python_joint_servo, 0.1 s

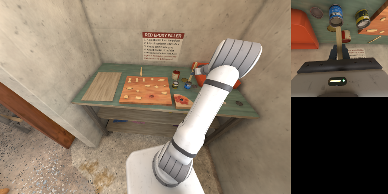R joints 47 30 94 61 38 -91, 606 -404 166, 73 1 -69, -1 100 1, 15. Torso joints 415. Base. Camera 1 134 627, 67 -14 -73, -21 -98 0
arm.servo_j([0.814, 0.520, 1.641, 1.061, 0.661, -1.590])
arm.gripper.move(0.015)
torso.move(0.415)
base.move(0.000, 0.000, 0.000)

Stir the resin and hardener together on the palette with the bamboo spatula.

arm.servo_j([0.817, 0.551, 1.644, 1.100, 0.647, -1.641])
arm.gripper.move(0.007)
